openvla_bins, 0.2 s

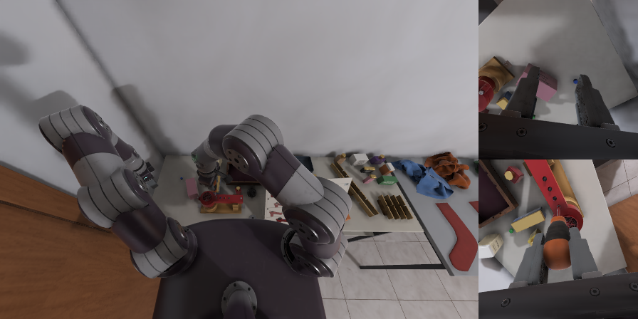R -117 108 720, 0 55 84, -30 80 -52, 29. L -421 108 785, 1 57 82, -68 -60 42, 46. Base. Head 0 56. Camera 1729, 0 -56 -83

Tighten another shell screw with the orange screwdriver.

128 129 127 127 173 196 48 128 128 128 128 128 128 125 128 128 128 128 128
